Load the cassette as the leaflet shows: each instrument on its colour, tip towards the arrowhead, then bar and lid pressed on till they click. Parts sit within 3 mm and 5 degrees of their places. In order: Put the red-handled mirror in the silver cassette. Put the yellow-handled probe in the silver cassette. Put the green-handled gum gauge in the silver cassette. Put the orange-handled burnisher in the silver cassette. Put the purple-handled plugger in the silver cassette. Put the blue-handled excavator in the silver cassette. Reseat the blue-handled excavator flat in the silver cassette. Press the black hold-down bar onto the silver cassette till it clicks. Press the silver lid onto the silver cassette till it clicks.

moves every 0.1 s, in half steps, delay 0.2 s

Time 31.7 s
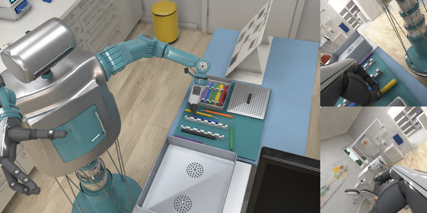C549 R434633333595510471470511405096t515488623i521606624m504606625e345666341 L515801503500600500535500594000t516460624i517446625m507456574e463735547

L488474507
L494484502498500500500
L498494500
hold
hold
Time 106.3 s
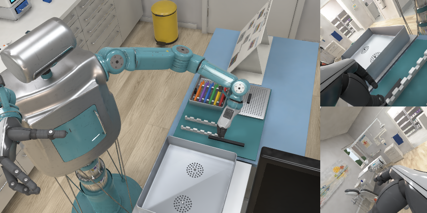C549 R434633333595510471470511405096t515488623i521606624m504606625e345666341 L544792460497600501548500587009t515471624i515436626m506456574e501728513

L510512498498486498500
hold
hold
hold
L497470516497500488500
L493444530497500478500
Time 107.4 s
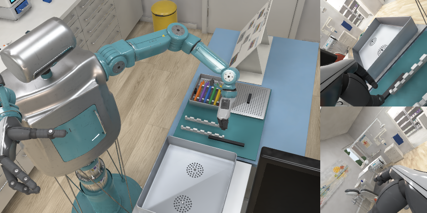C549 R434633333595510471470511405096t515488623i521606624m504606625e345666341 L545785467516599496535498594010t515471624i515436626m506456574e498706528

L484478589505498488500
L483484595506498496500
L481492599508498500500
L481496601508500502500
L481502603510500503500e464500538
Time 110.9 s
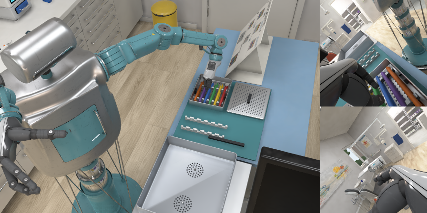C549 R434633333595510471470511405096t515488623i521606624m504606625e345666341 L534791532499600498535502594010t515471624i515436626m506456574e483719541

Le494528492
L500506500e496528490
L500522500
L500532500
L500528500
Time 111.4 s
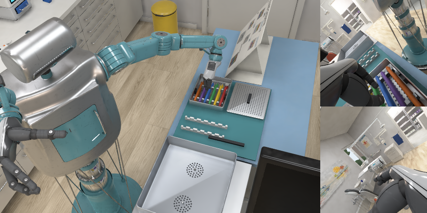C549 R434633333595510471470511405096t515488623i521606624m504606625e345666341 L534792532499600498535502594010t515471624i515436626m506456574e481727540

L500520502
L500512502
hold
hold
L500500500
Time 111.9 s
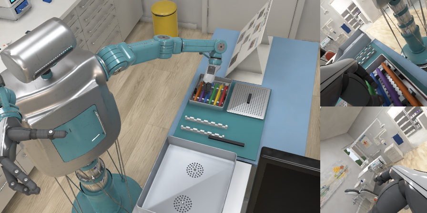C549 R434633333595510471470511405096t515488623i521606624m504606625e345666341 L534798532499600498535502594010t515471624i515436626m506456574e483730537

L502502498
hold
L504500498
hold
L504502500
L504502500
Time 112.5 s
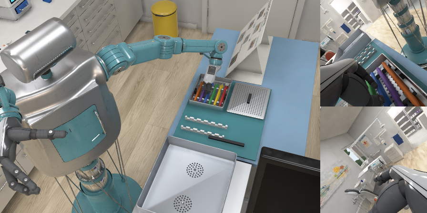C549 R434633333595510471470511405096t515488623i521606624m504606625e345666341 L534798532499600498535502594010t515471624i515436626m506456574e483730536

hold
hold
hold
hold
Lt499500501
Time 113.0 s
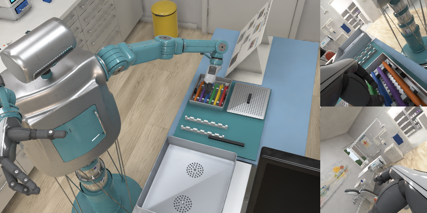C549 R434633333595510471470511405096t515488623i521606624m504606625e345666341 L535798532499600498535502594009t516470624i515436626m506456574e484730535

L500498500
L500490500i499499499
L498488498500490500500t499494500i500505500
L498490498498474498500t500492499
L496494500498458494500
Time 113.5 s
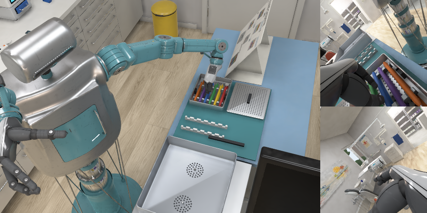C549 R434633333595510471470511405096t515488623i521606624m504606625e345666341 L535797532499600498535502594009t515470625i515436625m506456574e484729536

L496496500498444494500t500498499
L496498500496436494500t501495499i501505499m500500499
L496498498494434492500t500499500i500503500m500501500
L494498498492434492500t500499500i500503499
L494498500490432493500t501495498i501506498m500500498
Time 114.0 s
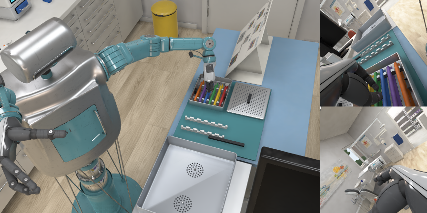C549 R434633333595510471470511405096t515488623i521606624m504606625e345666341 L534796531505600497489503599000t515462624i516443625m506456574e468734545

L496500500490432493500t500501500i500500501m500499500e419506518
L496500498490434495500t500501501i500498501e429476528
L496500498490438495500m500500501e443456531
L496502498488444497500e459448528
L496502498490452497500e479444525
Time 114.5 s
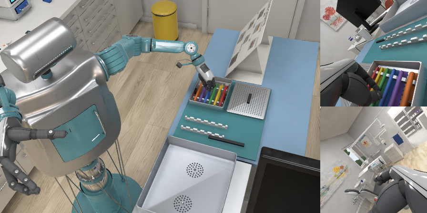C549 R434633333595510471470511405096t515488623i521606624m504606625e345666341 L533795531513599495433512573000t515462624i516444626m506456574e446736551

L498502498492460496500e491438522
L498500498492466496500e509432520
L500498500494474496500e541412518
L500506498494480498500e567402509
L498520496
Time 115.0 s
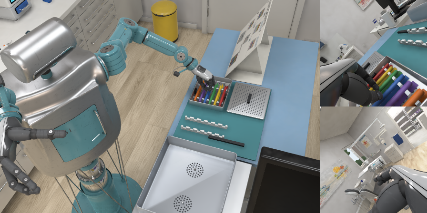C549 R434633333595510471470511405096t515488623i521606624m504606625e345666341 L533795531519598493411520541000t515462625i516444626m506456574e442720558

L500526498
L502522500
L504512502502500502500
L506502502504500508500e556450489
L506502500507500518500
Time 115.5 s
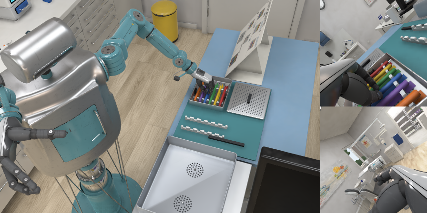C549 R434633333595510471470511405096t515488623i521606624m504606625e345666341 L533800530519598493408521534000t515462625i516444626m506456574e451710558

L508504498509500526500
L510502496512500531500
L510504496514500535500i500501500
L510506496514500533500t500499499
L506504496511500527500
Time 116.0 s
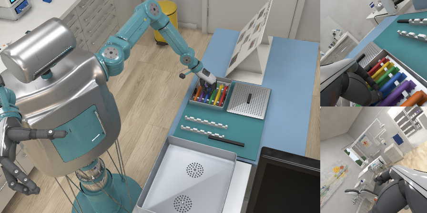C549 R434633333595510471469511405096t515488623i521606624m504606625e345666341 L534800530498600501406498535000t515463625i516444626m506456574e470695552

L504502498507500520500t500498499
L502502498502500510500
Lt500497499
hold
Lt501497499i500501499
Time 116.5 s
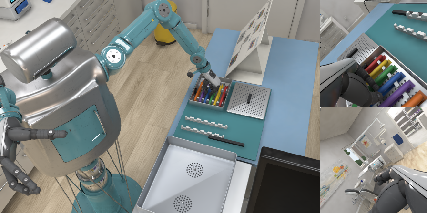C549 R434633333595510471470511405096t515488623i521606624m504606625e345666341 L534800530480598507409479534000t514464624i516444626m506456574e481691545

hold
L502498500t501496499
L502496500i500502500
L502494500
L504492500t502496500
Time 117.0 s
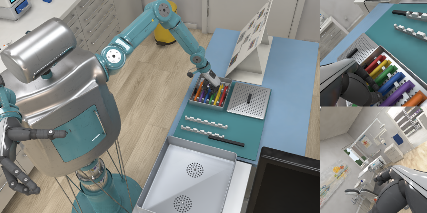C549 R434633333595510471470511405096t515488623i521606624m504606625e345666341 L534800530480598507409479534000t514463624i516444625m506456574e481691545

L504490500i500501500
L502490500t501500500i500499500
L500494500t500502500
Lt499503500
hold
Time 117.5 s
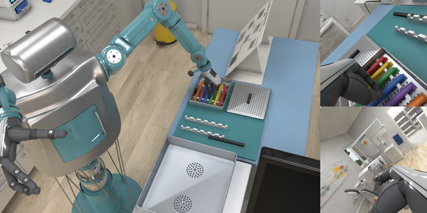C549 R434633333595510471470511405096t515488623i521606624m504606625e345666341 L535798530480598507409479535000t516460624i516445625m506456574e480689545

hold
L496496502497500488500t500503500i500497500
L492494504493500476500
L490494506489500471500
L490498506486500469500
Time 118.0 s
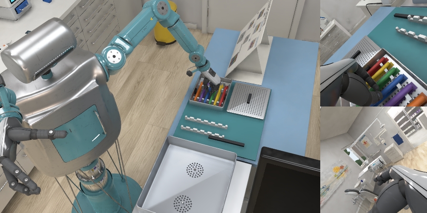C549 R434633333595511471470511405096t515488623i521606624m504606625e345666341 L535797530486599506408485535000t515463624i516443625m506456574e479689545

L490502504488500469500
L490506500489500471500e420560538
L494512498493500482500e443558525
L498516498e476536509
L502514500e500518500
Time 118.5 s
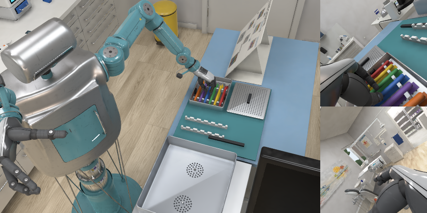C549 R434633333595511471470511405096t515488623i521606624m504606625e345666341 L533798531513599495407514535001t515465624i516442625m506456574e462698555

L504510500e500512500
L502506498e500508500
Le500500500
Le500498500
Lt500501500i500502500e500498500
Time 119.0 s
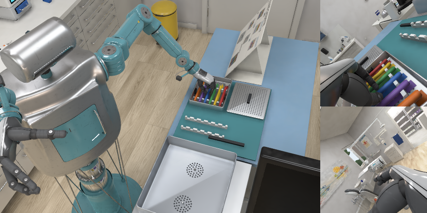C549 R434633333595510471470511405096t515488623i521606624m504606625e345666341 L534801530514599495407515535002t515465624i516442625m506456574e459704557

L500500500i500504500e498500500
Li500504500e498500500
Li500505500e500500500
Lt500497500i500503499e500498500
Lt501492498i501506497m500500498e500500500
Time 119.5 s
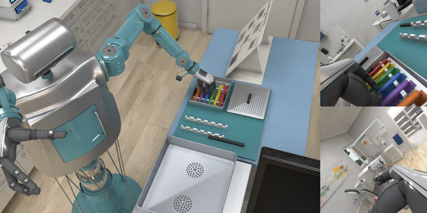C549 R434633333595511471470511405096t515488623i521606624m504606625e345666341 L534800530514599495407514535001t515466624i516444626m506456574e459704556

Lt501487496i502510495m500500497e500500500
Lt501488496m500500497e500500500
L500500500m500500497e500500500
Lm500500497e500498500
Lm500500497e500498500
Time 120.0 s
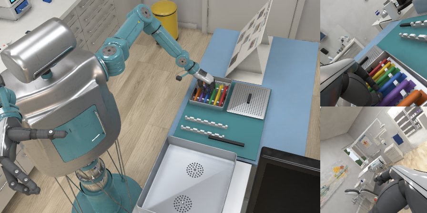C549 R434633333595510471470511405096t515488623i521606624m504606625e345666341 L534801530514599495407514535000t515464624i516446625m506456571e459703556

Lt501493498i501506498m500500497e500502500
Lt500495499i500505499m500500497e506496498
L502500502502500510500
L504498500507500520500
L506500498511500525500
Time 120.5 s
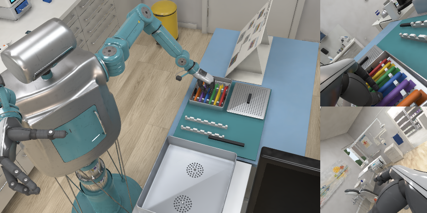C549 R434633333595510471470511405096t515488623i521606624m504606625e345666341 L533800530513599495407514535000t515464624i516445625m506456567e460703556

L506502496511500529500t500494499i501507498m500500501
L506502496509500530500
L506502498509500526500
L502504498507500516500t501494498m500500501
hold
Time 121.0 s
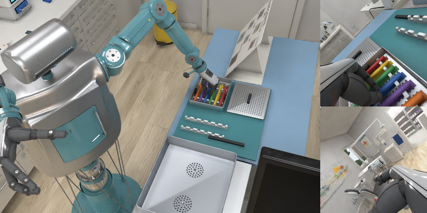C549 R434633333595510471469511405096t515488623i521606624m504606625e345666341 L534800530488599504407488535000t515463624i516446625m506456567e476692548

hold
hold
L498502500500500498500t501497499i501503499
L496502502498500494500t500500501i500501500
L494500502493502482500t500501500i500499500
L494498504489502471500t500502500i500498500
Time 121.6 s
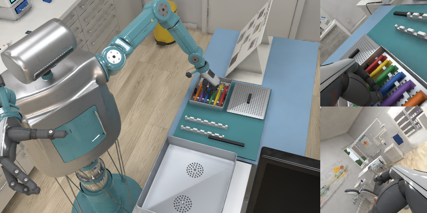C549 R434633333595510471470511405096t515488623i521606624m504606625e345666341 L534800530484599506408483534000t515463624i516446626m506456568e480690545

L494498504486500465500t500502500i500498500
L494502502486500467500t500502500
L494508498491500478500
L496510496
hold
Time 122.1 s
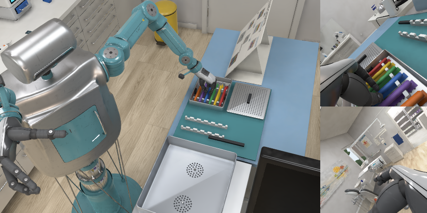C549 R434633333595510471470511405096t515488623i521606624m504606625e345666341 L534800531508600497407509535001t515466624i516444626m506456568e464700555

hold
Lt501498500i500503499m500500507
Lt501494499i501507498m500500505
Lt502490497i502510496m500500501
Lt502489497i502511496m500500497
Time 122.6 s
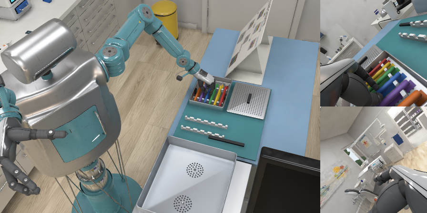C549 R434633333595510471470511405096t515488623i521606624m504606625e345666341 L534801530512599495407513535001t514466624i516443626m506456569e461703556

hold
L498502500m500500497
Lm500500497
Lt501490497m500500497
hold
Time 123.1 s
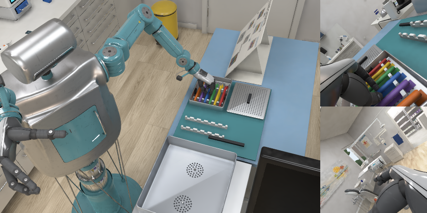C549 R434633333595510471470511405096t515488623i521606624m504606625e345666341 L534801530512599495407513535000t515465624i517445625m506456569e461703556

L500500500m500500497
L500498502502500504500
L502494502505500512500
L506494500509500522500m500499498
L508496498511500529500
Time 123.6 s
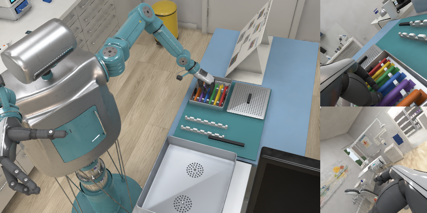C549 R434633333595510471470511405096t515488623i521606624m504606625e345666341 L533800531510599497407510535000t515464624i517444625m507456565e462702556

L508502494512500531500
L506504496511500529500
L504506498509500524500
L502502500505500514500
L500500500
